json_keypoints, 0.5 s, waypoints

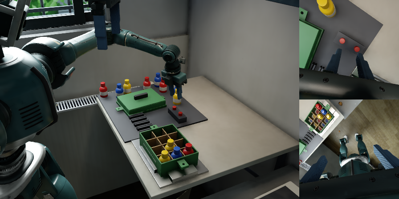R 351 -25 1410, 0 0 -100, 0 -100 0, 110. L 495 474 993, 12 14 -98, 76 -65 0, 36. Base. Camera 529 -637 1597, -12 86 -49, 99 13 -1
{"right": {"points": [351.3, -25.5, 1529.9, 351.4, 39.7, 1410.0, 351.3, -90.3, 1409.8]}, "left": {"points": [480.6, 458.0, 1110.9, 516.3, 456.4, 993.1, 474.1, 492.6, 992.9]}, "base": [0.0, 0.0, 0.000]}

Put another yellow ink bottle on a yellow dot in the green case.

{"right": {"points": [351.3, -25.3, 1529.9, 351.3, 39.8, 1409.9, 351.3, -90.2, 1409.8]}, "left": {"points": [486.5, 597.3, 1100.0, 518.8, 591.9, 981.2, 476.0, 628.4, 981.2]}, "base": [-0.2, -0.1, 0.000]}
